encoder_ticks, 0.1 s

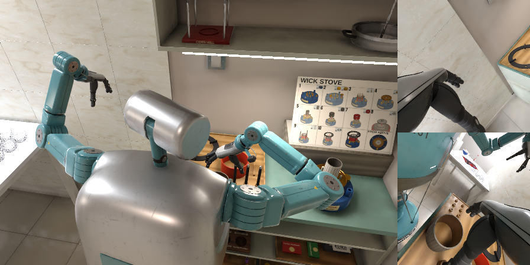R joints 71 48 -57 125 94 -76 -22, 376 -110 152, 0 -1 -100, -4 100 -1, 96, tips 15 -22 118, 21 116 118, 4 117 119. L joints 68 67 -3 107 73 -115 18, 432 449 357, 0 0 -100, -100 0 0, 96, tips 15 12 123, 21 -106 124, 4 -106 125. Torso joints 271. Base. Camera -368 -271 940, 74 26 -62, 32 -95 -2
2855,2597,1400,3469,3121,1187,1800,96,15,-22,118,21,116,118,4,117,119,2822,2805,2019,3262,2884,734,2253,96,15,12,123,21,-106,124,4,-106,125,271,0,0,2048

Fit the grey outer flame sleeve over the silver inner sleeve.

2816,2553,1362,3463,3066,1215,1778,96,15,-22,118,22,116,119,4,117,119,2822,2805,2020,3263,2885,734,2255,96,15,12,123,21,-106,124,4,-106,125,271,0,0,2048
